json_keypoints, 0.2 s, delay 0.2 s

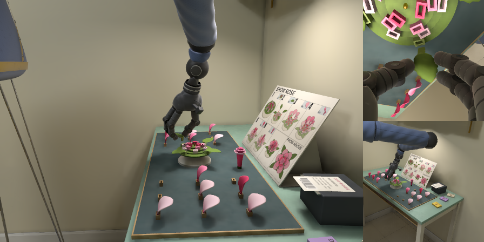R 695 -45 908, -15 33 -93, -98 -20 9, 29, tips 0 -25 177, 15 24 178, -15 31 178. Base. Camera 436 -926 1174, 28 93 -23, 96 -29 -2
{"arm": {"points": [713.7, -84.6, 1020.1, 719.6, -39.8, 906.3, 671.3, -49.6, 910.6], "thumb": [0.0, -24.5, 177.4], "index": [15.2, 23.9, 177.8], "middle": [-15.2, 30.9, 177.9]}, "base": [0.0, 0.0, 0.000]}

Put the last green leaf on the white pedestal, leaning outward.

{"arm": {"points": [712.1, -87.6, 1017.5, 719.3, -40.8, 904.9, 673.8, -49.9, 907.8], "thumb": [0.0, -23.4, 176.3], "index": [15.2, 21.4, 177.1]}}
